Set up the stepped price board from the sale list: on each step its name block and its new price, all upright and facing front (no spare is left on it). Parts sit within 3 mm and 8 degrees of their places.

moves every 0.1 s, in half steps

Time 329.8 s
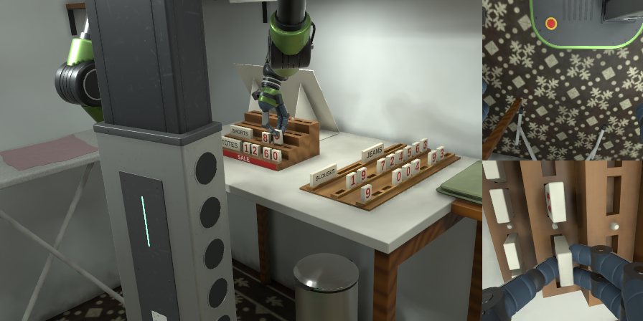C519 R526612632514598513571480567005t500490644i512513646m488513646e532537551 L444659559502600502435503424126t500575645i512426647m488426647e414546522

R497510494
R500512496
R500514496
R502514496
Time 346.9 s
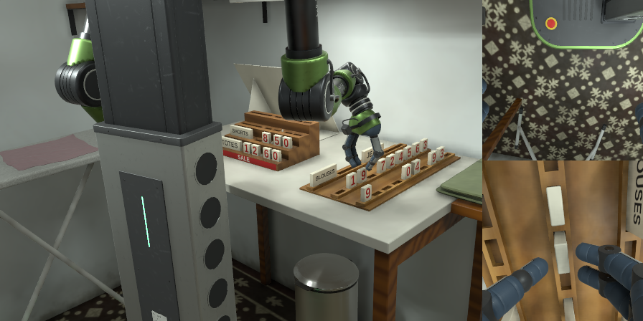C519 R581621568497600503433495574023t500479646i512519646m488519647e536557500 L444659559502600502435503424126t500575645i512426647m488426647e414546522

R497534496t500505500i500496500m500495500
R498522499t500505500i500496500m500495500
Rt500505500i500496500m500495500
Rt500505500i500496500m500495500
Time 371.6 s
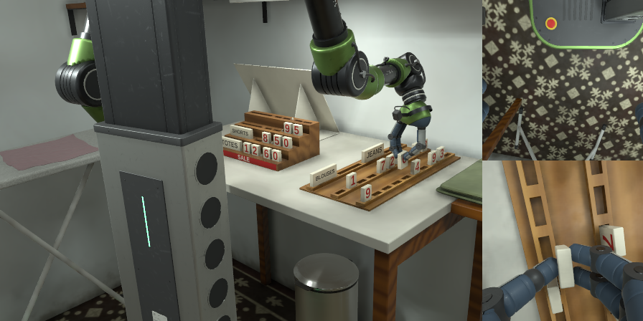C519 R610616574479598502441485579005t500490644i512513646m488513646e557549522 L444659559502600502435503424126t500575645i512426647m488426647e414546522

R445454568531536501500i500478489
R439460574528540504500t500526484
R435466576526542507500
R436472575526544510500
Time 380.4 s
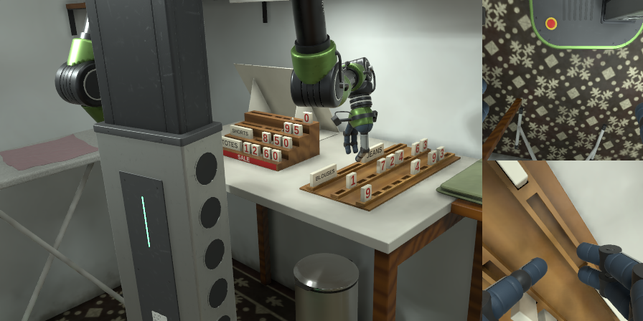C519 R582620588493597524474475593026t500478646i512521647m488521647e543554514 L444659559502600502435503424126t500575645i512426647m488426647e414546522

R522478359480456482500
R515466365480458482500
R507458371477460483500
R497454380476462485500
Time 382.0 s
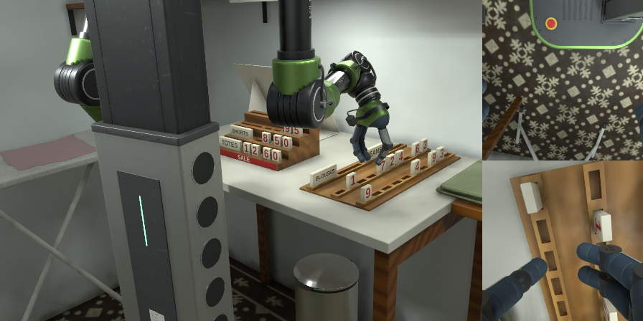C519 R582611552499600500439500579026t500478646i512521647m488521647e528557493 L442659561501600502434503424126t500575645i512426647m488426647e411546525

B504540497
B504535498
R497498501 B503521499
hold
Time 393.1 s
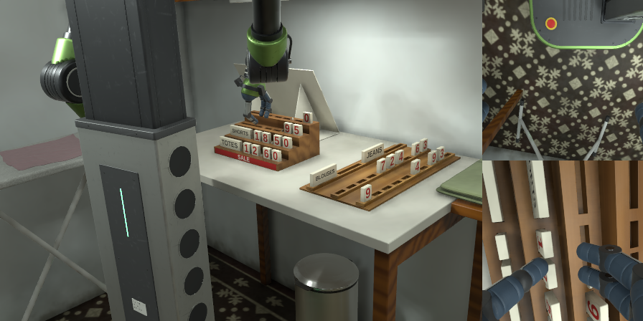C519 R514601646513591538567463564025t500478645i512521647m488521647e518545551 L431659572502600502434503425126t500575645i512426647m488426647e400546535

R599462445514456487500
R612484438510454485500
R614498435509454484500
R611506435509454484500
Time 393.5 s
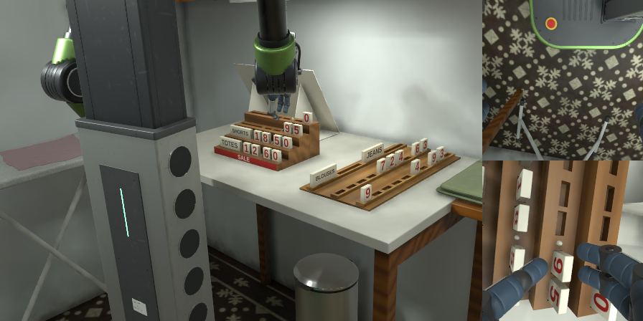C519 R531598637509588547546454576025t500478645i512521647m488521647e523550541 L431659572502600502434502425126t500575645i512426647m488426647e401546535

R606508435507452483500
R604510436505452482500
R604510436502452480500
R604510439497454480500
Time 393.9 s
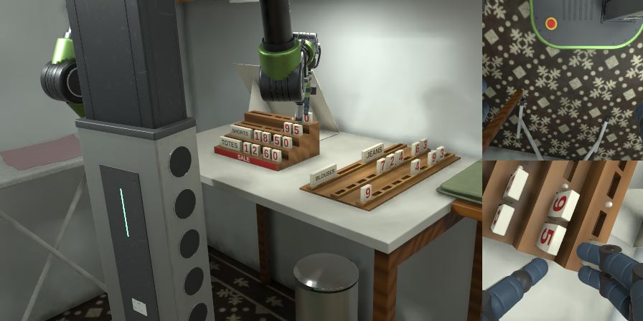C519 R548600628504586552520449583025t500478645i512521647m488521647e526553532 L431659572502600502434503425126t500575645i512426647m488426647e401546535

R603510438493454480500
R602508439489454483500
R600508439486454483500
R602508439483456486500
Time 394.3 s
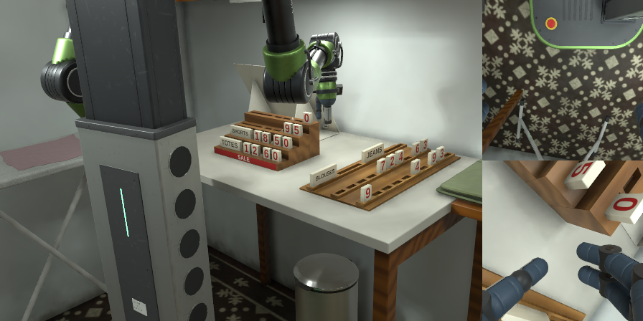C519 R565602619499588547493453588025t500478645i512521647m488521647e529553529 L431659572502600502434503425126t500575645i512426647m488426647e400546535

R599508440480456487500
R599508440477456487500
R599508440475456487500
R602506439474458488500
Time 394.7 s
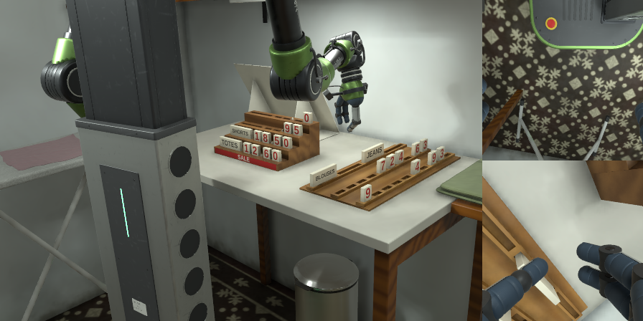C519 R581603609495593536469464588025t500478645i512521647m488521647e534552530 L431659572502600502434503425126t500575645i512426647m488426647e400546535

R603510438474458488500
R608512436475456491500
R606520435475456491500
R603534438474460493500
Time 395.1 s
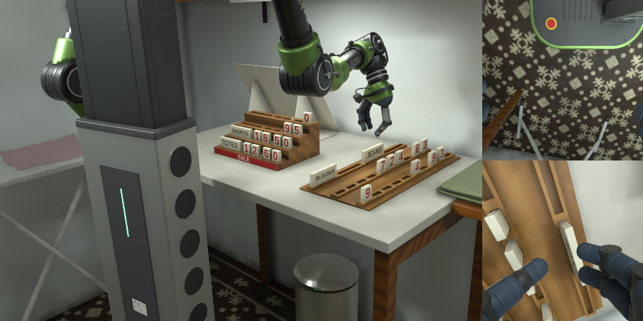C519 R598606599492597522447478582025t500478645i512521647m488521647e540550533 L431659572502600502434503425126t500575645i512426647m488426647e400546535

R587546445471464495500
R562554461467472502500
R538552477466480504500
R516546491470488504500
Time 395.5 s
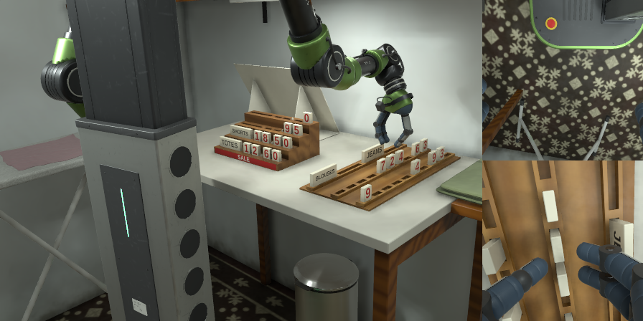C519 R608614593489599503435491576025t500478645i512521647m488521647e547547538 L431659572502600502434502425126t500575645i512426647m488426647e400546535

R505534496477494504500
R499520497
hold
hold
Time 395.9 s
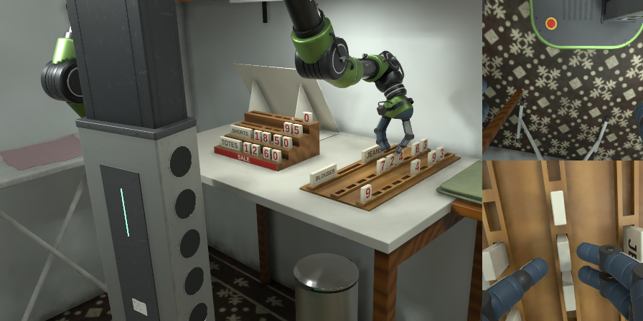C519 R608618592488599495434496575025t500478645i512521647m488521647e550543543 L431659572502600502434502425126t500575645i512426647m488426647e400546535

hold
hold
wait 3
R497498501
hold
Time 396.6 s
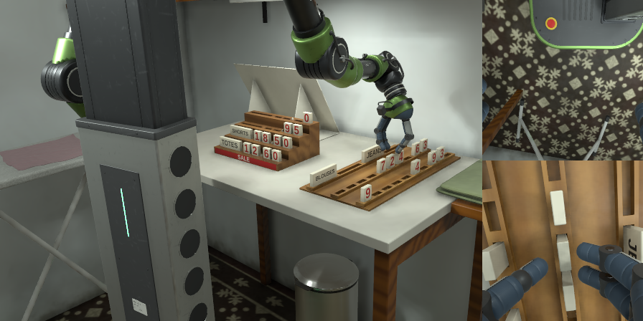C519 R608618593488599495434496575025t500478645i512521647m488521647e550543543 L431659572502600502434502425126t500575645i512426647m488426647e400546535

hold
hold
R496516498
R496532498502498501500t500504500i500495500m500496500
R496540498t500505500i500494500m500495500
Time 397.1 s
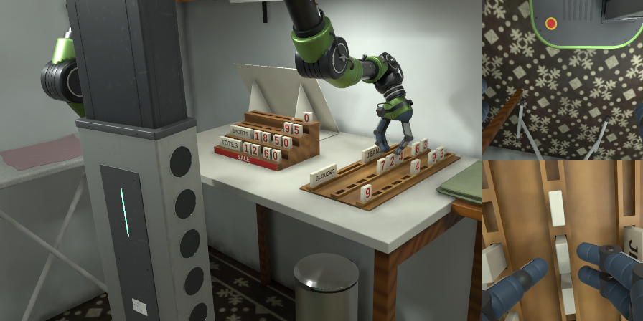C519 R608620593488599495434496575024t500479645i512520647m488520647e550543543 L431659572502600502434502425126t500575645i512426647m488426647e400546535

R496536498
R496524498t500505500i500494500m500495500
Rt500505500i500494500m500495500
R498504499501500498500t500505500i500494500m500495500
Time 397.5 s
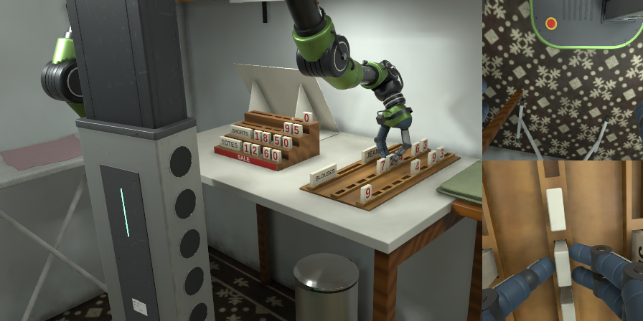C519 R608625593487599496433495574012t500485645i512513647m488514647e551542544 L431659572502600502434502425126t500575645i512426647m488426647e400546535

R499496497t500505500i500494500m500495500
R499482497505500498500t500505498i500495498m500496499
R499466497511500497500t500516492i500486494m500488495
R499452497522500494500t500527484i500478488m500480489
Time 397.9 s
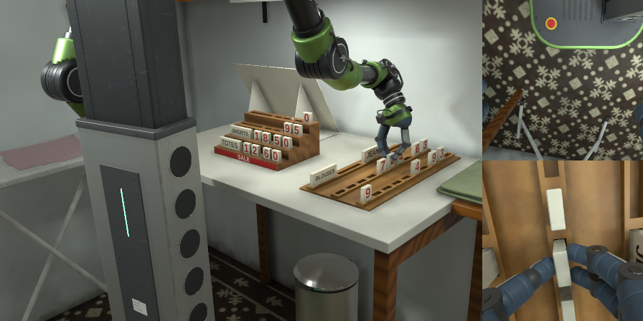C519 R608623593488599498433494574007t500487645i512511647m488512647e550544542 L431659572502600502434502425126t500575645i512426647m488426647e400546535

R497440496533502491500t500529482i500476487m500477488
R488424500535508490500i500475486m500476488
R478410511533516493500t500527484
R457408533530526500500
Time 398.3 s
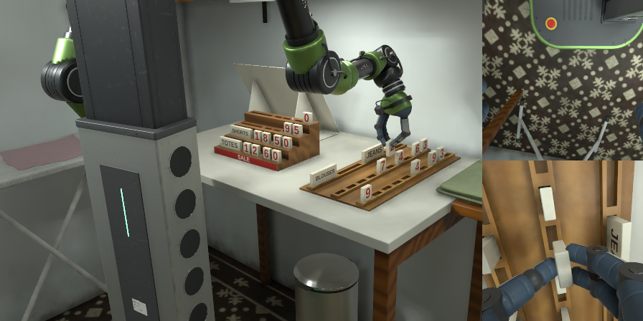C519 R607612594494599516435484575005t500489644i512511647m488512646e543550533 L431659572502600502434503425126t500575645i512426647m488426647e400546535

R435418551527534506500
R417436564525538509500
R408450568524540511500
R406462567526540512500
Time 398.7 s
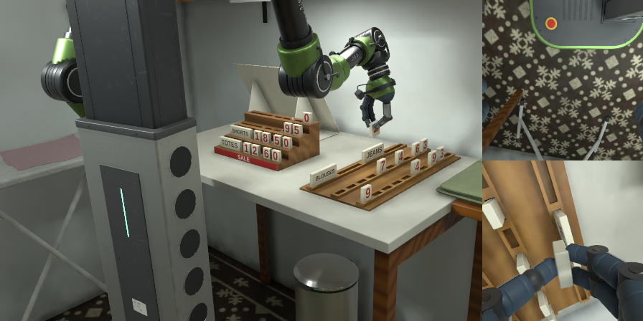C519 R596601603495595531452471583005t500489644i512511647m488512646e539551531 L431659572502600502434502425126t500575645i512426647m488426647e400546535

R407468565527540513500
R409472562527540513500
R411472563526540514500
R411474563525540516500
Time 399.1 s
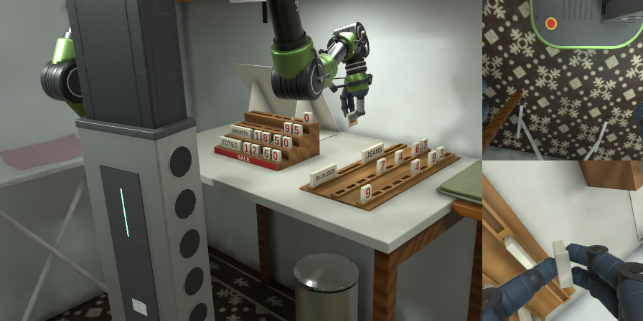C519 R583596613498590543470458586005t500489644i512511647m488512646e534552531 L431659572502600502434503425126t500575645i512426647m488426647e400546535

R411474563525540516500
R412474561523540517500
R412474561522540519500
R411472563518540521500
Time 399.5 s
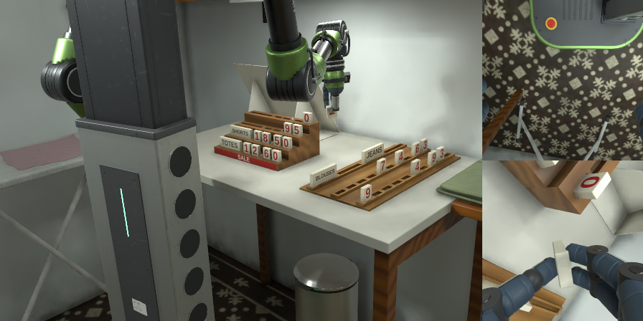C519 R567592624502583556497444583005t500489644i512511647m488512646e531553531 L431659572502600502434502425126t500575645i512426647m488426647e400546535

R408472564515540522500
R407472565513542523500
R404472566507542524500
R404472566503542524500
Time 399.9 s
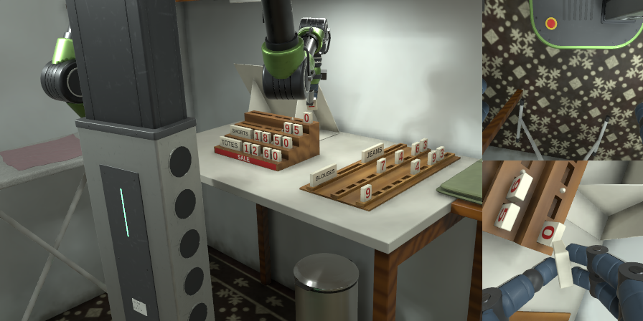C519 R552587635506579561522440577005t500489644i512511647m488512646e528552534 L431659572502600502434502425126t500575645i512426647m488426647e400546535

R403470568500542525500
R401470569496544523500
R398470569495544522500
R393478571493544521500
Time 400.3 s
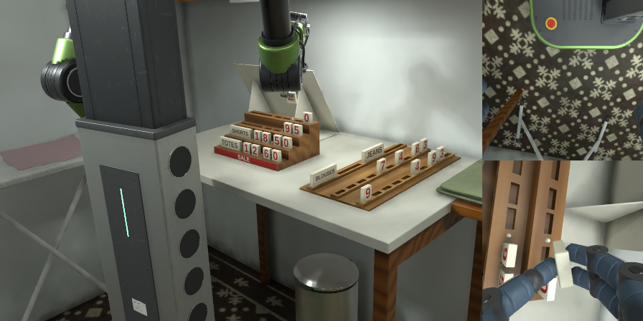C519 R537583646510581558547445569005t500489644i512511647m488512646e526549544 L431659572502600502434502425126t500575645i512426647m488426647e400546535

R392494568491542520500
R408534555489536519500
R431572538487530516500
R460588519481520514500t500526485i500474485m500476487
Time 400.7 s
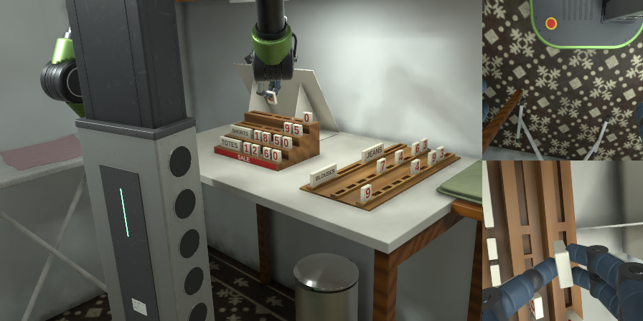C519 R522586656514585550566454560005t500489644i512511647m488512646e521544553 L431659572502600502434502425126t500575645i512426647m488426647e400546535

R482584508473510512500
R495568504465504513500
R502556501462500511500
R503542499465500510500
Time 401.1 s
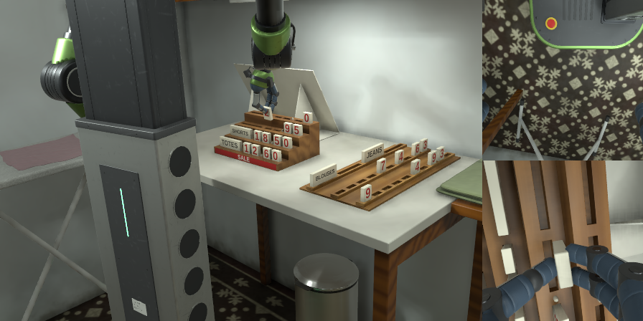C519 R519599658510593534571469563005t500489644i512511647m488512646e522536563 L431659572502600502434503425126t500575645i512426647m488426647e400546535

R501532498473500508500
R500520496
hold
hold
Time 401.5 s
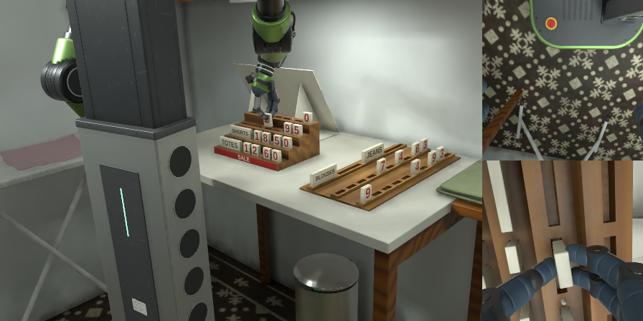C519 R519604657507597523572479566005t500489644i512511647m488512646e523529571 L431660572502600502434502425126t500575645i512426647m488426647e400546535

hold
hold
R501498498
hold
hold
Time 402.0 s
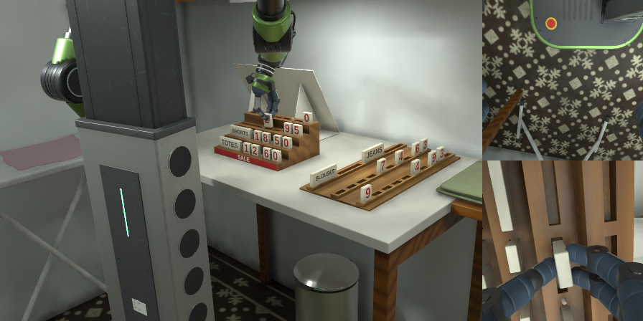C519 R519604657507597523572480566005t500489644i512511647m488512646e523529572 L431659572502600502434502425126t500575645i512426647m488426647e400546535

hold
hold
R500498496
hold
hold
R502498496
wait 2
R499500497500502500500
R498506499499506502500
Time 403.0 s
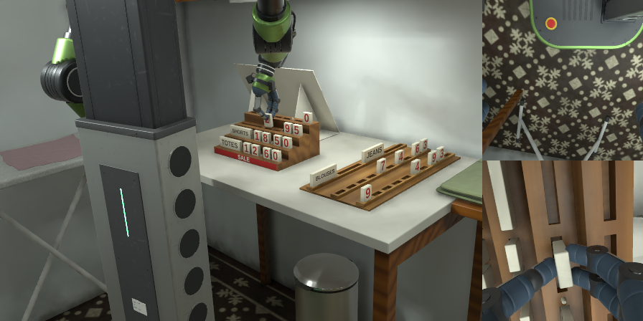C519 R520604657507597523572480566005t500489644i512511647m488512646e523529571 L431659572502600502434502425126t500575645i512426647m488426647e400546535

R498510499499508502500
R500512500
R501512498t500526486m500475487
R501512498
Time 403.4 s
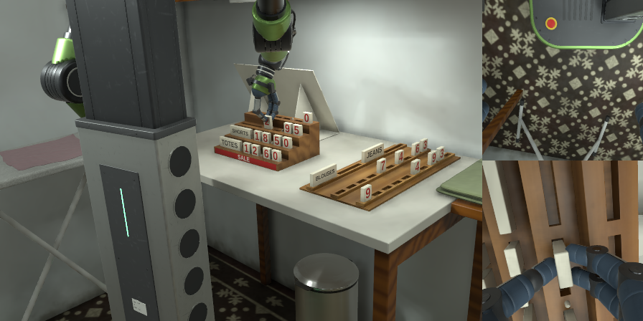C519 R519606657507597522575481564005t500489644i512511647m488512646e523528572 L431659572502600502434502425126t500575645i512426647m488426647e400546535

R501514498
R502514496
hold
R500504496
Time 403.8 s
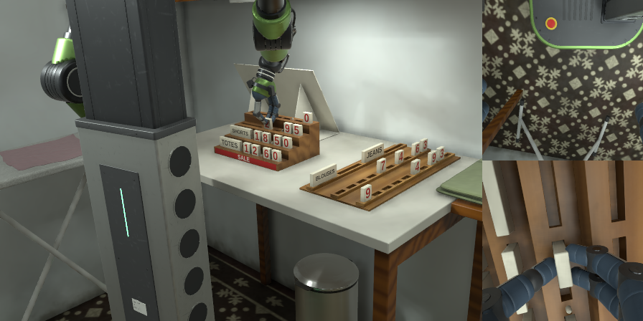C519 R519608658507597522575481564005t500489644i512510647m488512646e523527573 L431659572502600502434503425126t500575645i512426647m488426647e400546535

hold
hold
hold
Rt500520490i500480490m500481491
Rt500507497i500493497m500493497
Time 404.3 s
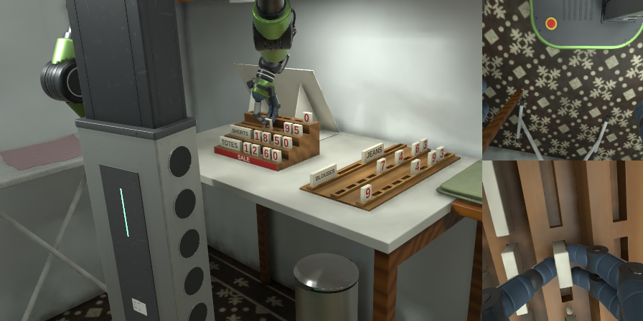C519 R519608657507597522575480563006t500488644i512511647m488512646e523528573 L431659572502600502434503425126t500575645i512426647m488426647e400546535

Rt500499500i500501500m500501500
Rt500498500i500502500m500502500
R501498498t500498500i500502500m500502500
hold
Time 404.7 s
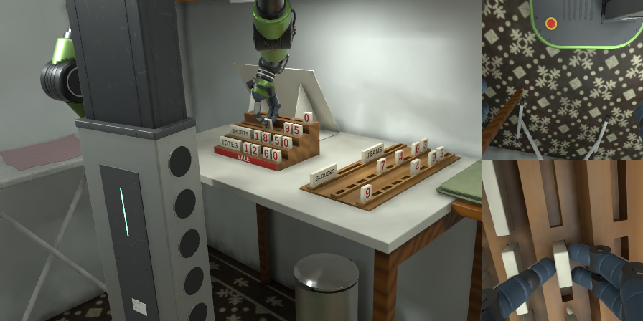C519 R519608657507597522575481563011t500486645i512513647m488514646e523528573 L431659572502600502434503425126t500575645i512426647m488426647e400546535

R501496498t500497500i500503500m500503500
R499486497503500499500t500493500i500508500m500506500
R499472497508500498500t500494501m500506500
R500458496519500494500t500495501
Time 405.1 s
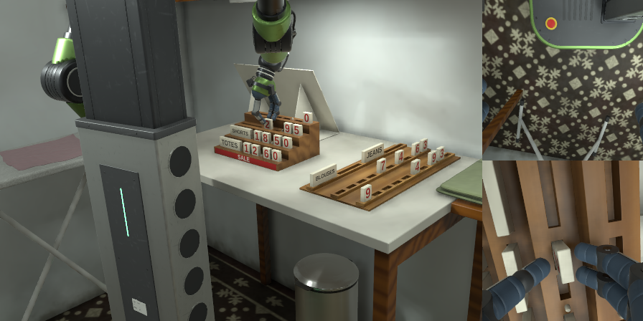C519 R519606658507597524575479563023t500480645i512520647m488519646e523529572 L431659572502600502434502425126t500575645i512426647m488426647e400546535

R502446492530500491500
R509438484534492489500
R523432474532482488500
R547444455524470486500
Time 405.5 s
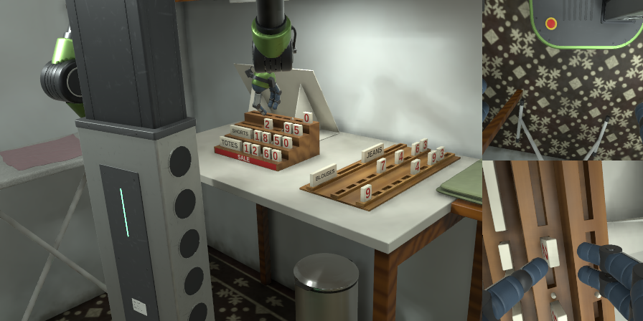C519 R521596656511591541570464562026t500478646i512521647m488521647e522540559 L431659572502600502434503425126t500575645i512426647m488426647e400546535

R572462435518460485500
R586484422512456482500
R592500416509454480500
R590510415507456479500
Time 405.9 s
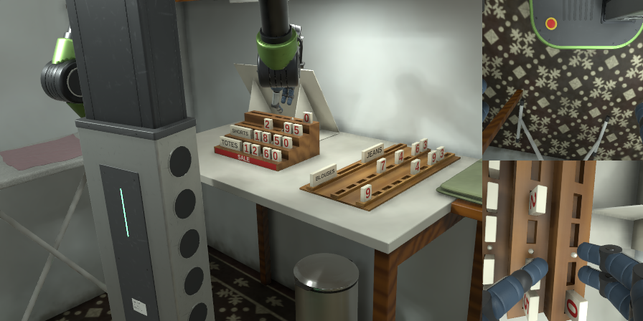C519 R535594645508586550549453573026t500478646i512521647m488521647e525547547 L431659572502600502434502425126t500575645i512426647m488426647e401546535

R587514416505456478500
R585516416504456477500
R584518418499456477500
R584518418497456476500
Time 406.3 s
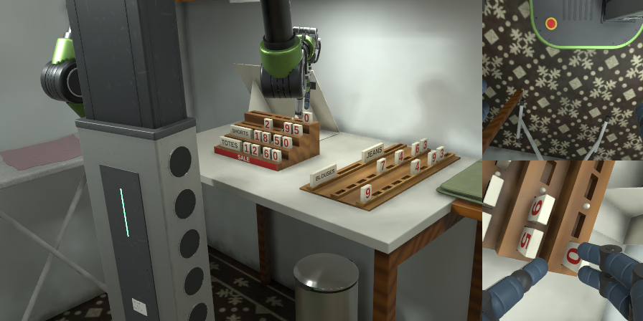C519 R549596632506584553524447581026t500478646i512521647m488521647e527552535 L431659572502600502434503425126t500575645i512426647m488426647e401546535

R583518420493456476500
R581516419490458476500
R580516421485458478500
R580516421482458479500
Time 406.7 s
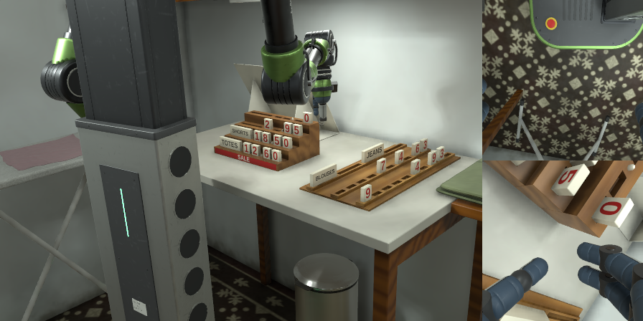C519 R562599620504586550497450587026t500478646i512521647m488521647e528554528 L431659572502600502434503425126t500575645i512426647m488426647e401546535

R579516423478458481500
R579516423477460483500
R579516423475460484500
R579516423475460484500
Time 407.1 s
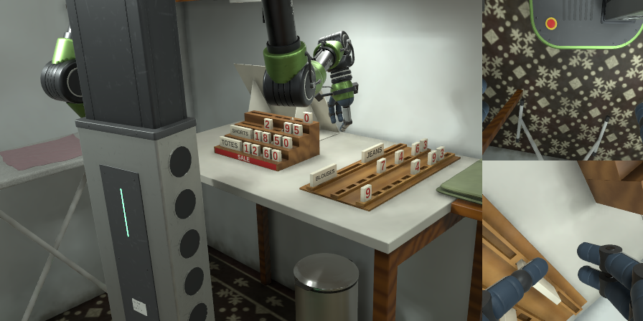C519 R575602608502592540473462588026t500478646i512521647m488521647e529554525 L431659572502600502434503425126t500575645i512426647m488426647e400546535

R582516422475458484500
R584518418476458485500
R586524415477458487500
R585534416476458489500
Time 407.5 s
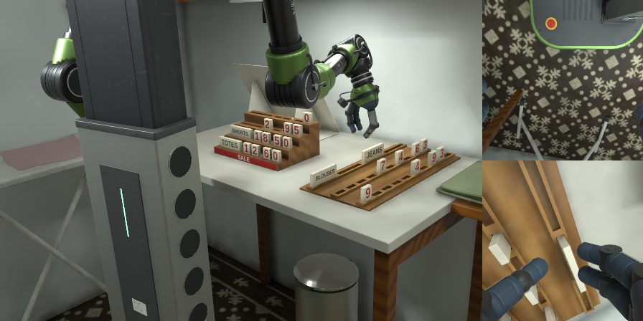C519 R588605595501596528450476583026t500478646i512521647m488521647e531555523 L431659572502600502434503425126t500575645i512426647m488426647e400546535

R578544420475462491500
R561552438471468495500
R542554457466474500500
R523548479469482503500
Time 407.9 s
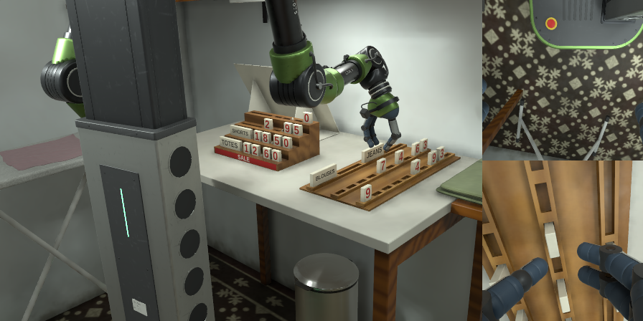C519 R598614585498599512436490576026t500478646i512521647m488521647e534554523 L431659572502600502434503425126t500575645i512426647m488426647e400546535

R510540490476490503500
R502526496485494503500
R499514497
hold
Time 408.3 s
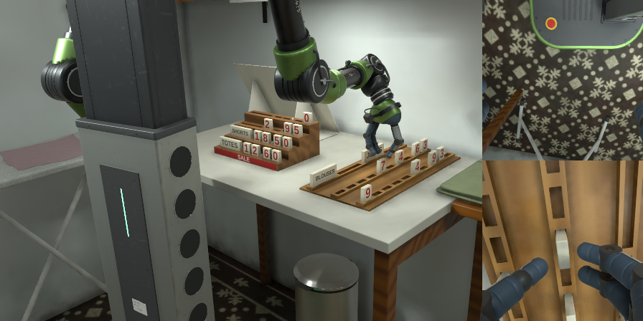C519 R599618584496600503433495574026t500478646i512521647m488521647e537553527 L431659572502600502434502425126t500575645i512426647m488426647e400546535

hold
hold
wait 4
R496498498
hold
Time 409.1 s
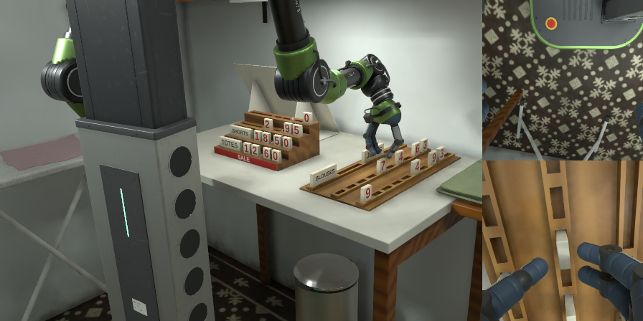C519 R599618584496600503433495574026t500478646i512521647m488521647e537553527 L431659572502600502434502425126t500575645i512426647m488426647e400546535

hold
R498500499
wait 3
R498514499501500498500
R500530500t500504500i500495500m500496500
